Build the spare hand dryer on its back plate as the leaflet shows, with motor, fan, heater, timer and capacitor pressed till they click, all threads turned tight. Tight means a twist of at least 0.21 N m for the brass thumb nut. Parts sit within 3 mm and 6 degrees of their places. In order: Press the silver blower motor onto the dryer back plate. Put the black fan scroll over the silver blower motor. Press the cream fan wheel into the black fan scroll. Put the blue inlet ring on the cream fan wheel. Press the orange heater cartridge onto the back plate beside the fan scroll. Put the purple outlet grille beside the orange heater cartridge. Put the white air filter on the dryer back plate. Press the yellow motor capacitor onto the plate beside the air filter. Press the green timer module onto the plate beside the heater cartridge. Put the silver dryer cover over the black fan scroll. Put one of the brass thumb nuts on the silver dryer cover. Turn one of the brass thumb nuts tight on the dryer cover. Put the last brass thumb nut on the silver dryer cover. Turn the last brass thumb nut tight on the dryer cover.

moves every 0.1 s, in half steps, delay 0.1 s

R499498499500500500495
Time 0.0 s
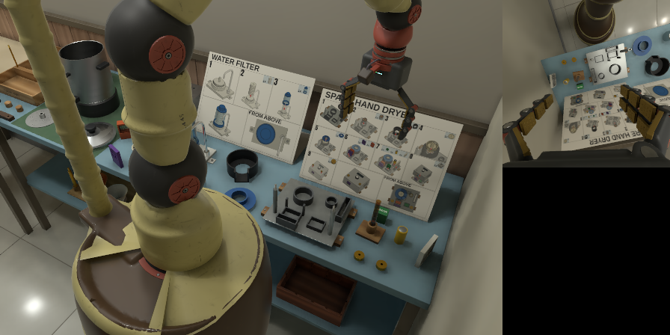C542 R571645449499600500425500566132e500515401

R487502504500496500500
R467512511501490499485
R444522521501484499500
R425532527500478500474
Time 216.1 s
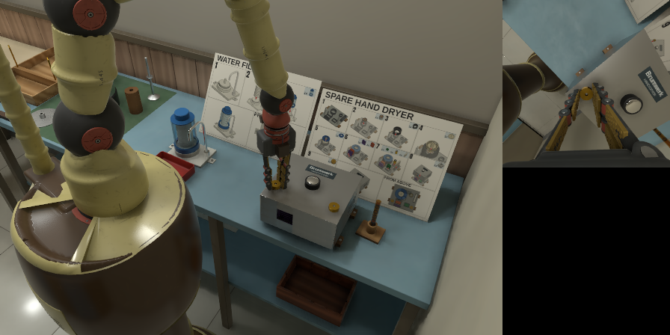C542 R516702463500600501598500521026e480536442

R497496497500606500500
R497496497500606500510
R497496497501606501500
R497496497501600501500
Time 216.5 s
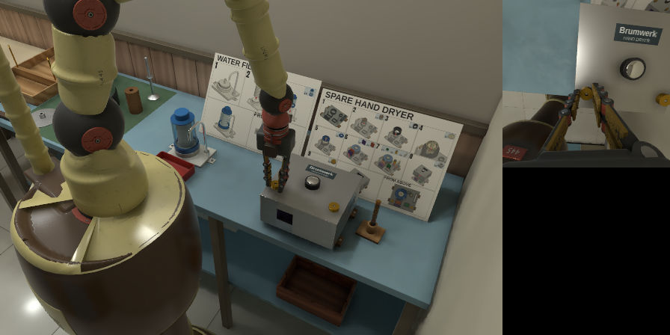C542 R516702463500600501584500446026e480536442

R497496497501564501500
hold
R499498499500504500500
R500498500
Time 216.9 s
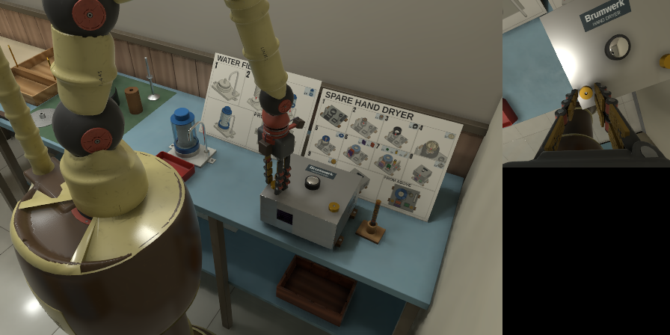C542 R516702463500600501566501425036e480536442

hold
hold
hold
R497496497500454500500
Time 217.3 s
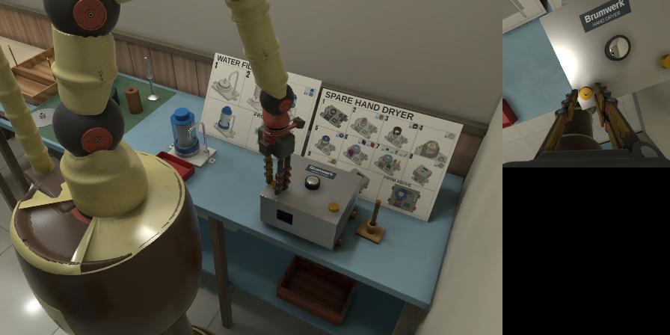C542 R516702463500600501566500425036e480536442

R499496499499408499500
R499498499499388499500
R497498500499388499500
R497498500500388500500
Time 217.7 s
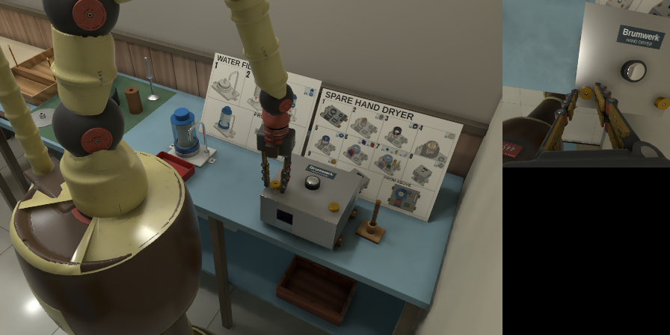C542 R516702463500600500599500489036e480537442

R499496499500388500500
R500496497499388499500
R499496499499388499500
R497498500500388500500
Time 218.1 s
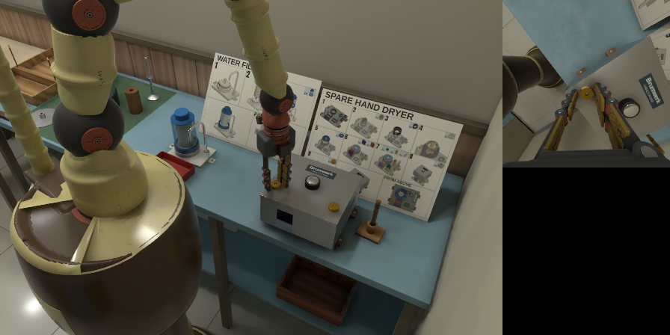C542 R516702463500600500581499558036e480536442

R499498499500388500500
R499498499499388499500
R499496499499388499500
R499496499499388499500
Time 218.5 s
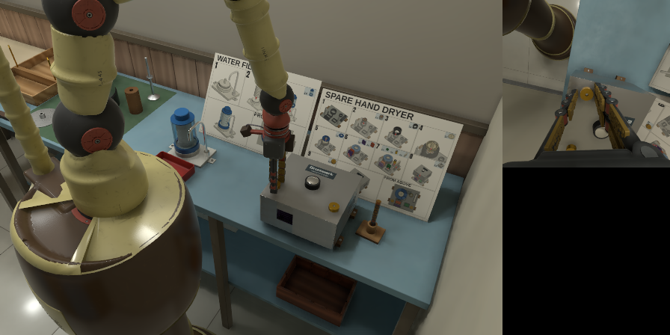C542 R516702463500600500512500599036e480537442

R499496499500388500500
R499498499500388500500
R499498499499388499500
R499498499499388499500
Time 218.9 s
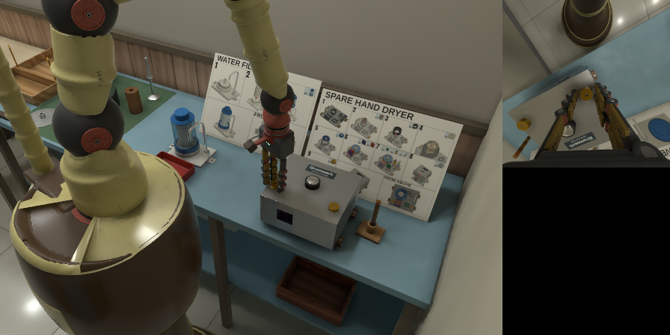C542 R516702463500600501435499576036e480537442

R497496500499388499500
R497498497500388500500
R497498497500388500500
R499498499500388497500
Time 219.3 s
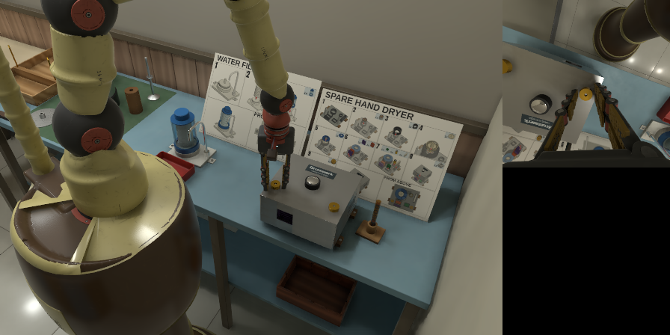C542 R516702463500600500400500503036e480537442

R497496500500388497500
R497496500499388499500
R499496499499388499500
R499498499499388499500
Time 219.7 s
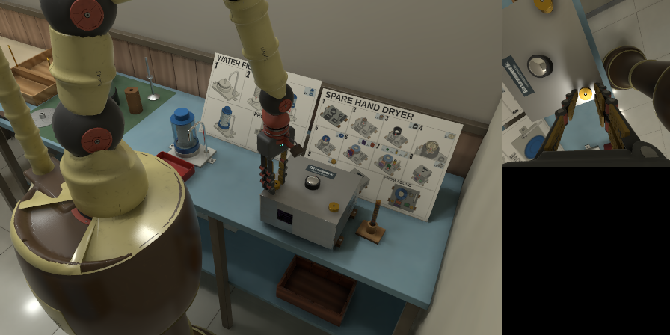C542 R516702463500600501439501421036e479537442

R499498499499388499481
R499496499500388500500
R499496499500396500500
R499496499500434500500
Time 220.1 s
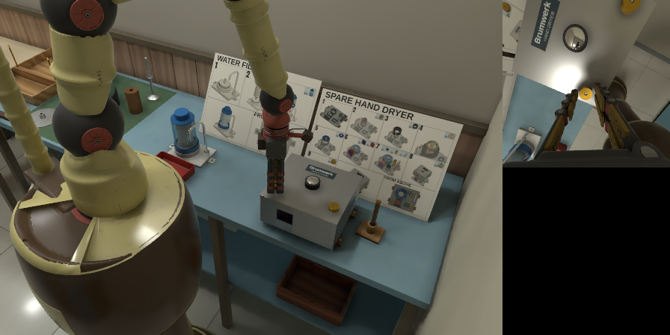C542 R516702463500600501515501401033e479537442

R499498499500474500500
R497498497
hold
hold
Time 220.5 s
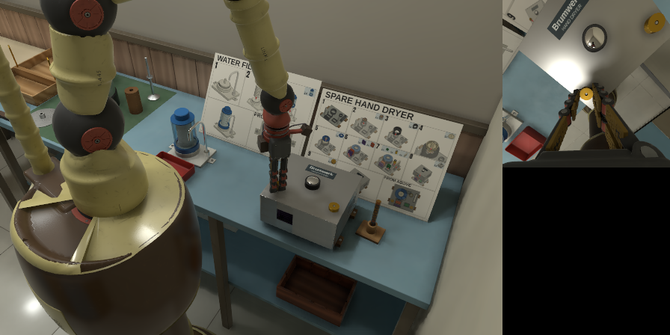C542 R516702463500600501526501404027e479537442

hold
R497498497500546500500
R497498497500588500500
R497498497500606500500
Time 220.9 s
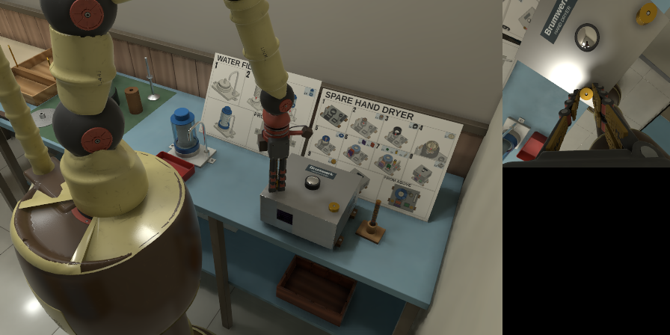C542 R516702463500600501495501400026e479537442

R497498497500606500500
R496498496501606501500
R496498496501606501500
R496498496501606501500
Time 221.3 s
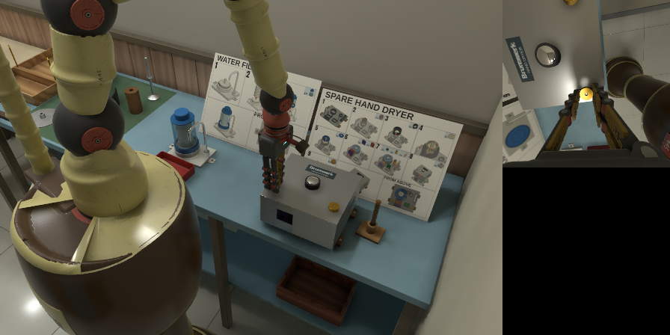C542 R516702463500600500434500425026e479537442

R496498496501606501500
R496498496501608501500
R496498496500606503500
R496498496500606503500
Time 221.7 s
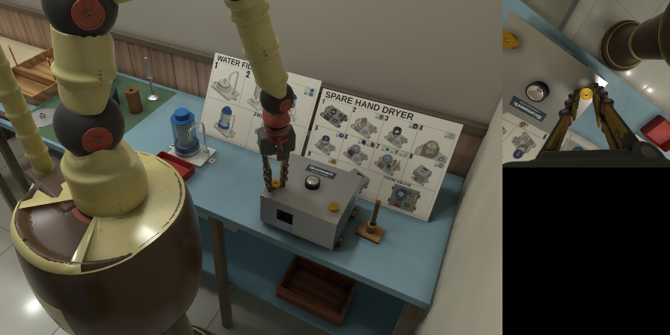C542 R516702463500600501400500494026e479537442

R496496496500606503500
R496496496500606503500
R495496497501606501500
R495496497503608503500
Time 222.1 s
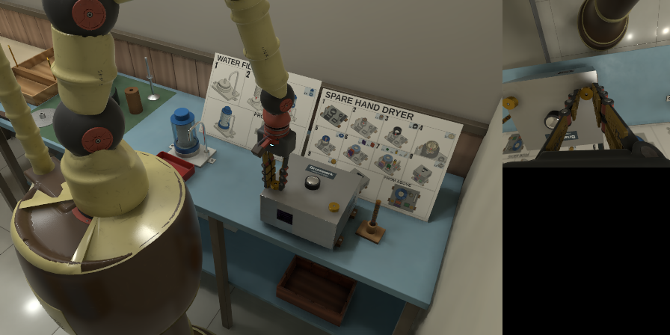C542 R516702463500600500431500572026e479537442

R495496497503608503500
R495496497503606503500
R496498498501606501500
R496498498501606501500
